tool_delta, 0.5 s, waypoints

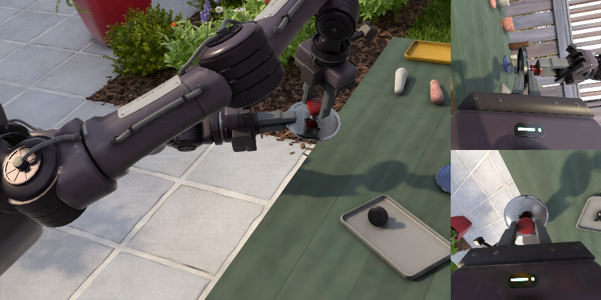R 84 678 1084, -20 95 24, 57 31 -76, 37. L 32 713 1095, 100 -2 -3, -3 -97 -23, 8. Camera 1662, -8 57 82, 99 13 0

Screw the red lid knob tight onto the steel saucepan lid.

R500500500499500633497 L500500500500500500492
